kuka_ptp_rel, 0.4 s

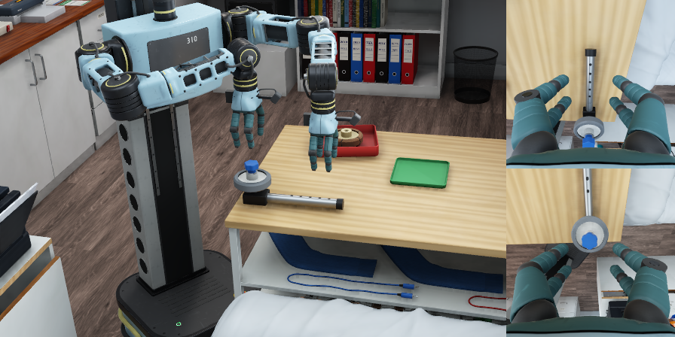R joints 89 16 -78 93 89 -101 131, 438 -1 977, 0 0 -100, 60 -80 0, 60, tips 18 -38 131, 19 38 131, -19 38 131, -19 -38 131. L joints 94 19 -96 61 -84 88 -9, 589 122 927, 0 0 -100, 64 -77 0, 60, tips 18 38 131, 19 -38 131, -19 -38 131, -19 38 131. Torso joints 651. Base. Camera 1891 -964 1769, -74 49 -45, 58 81 -6

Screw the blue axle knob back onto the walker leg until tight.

R: PTP_REL {A1 0.02, A2 0.05, A3 -0.06, A4 0.10, A5 0.03, A6 0.06, A7 0.05}
L: PTP_REL {A1 0.39, A2 0.08, A3 0.21, A4 0.00, A5 0.14, A6 0.48, A7 -0.06}
L: GRIP(60.1)
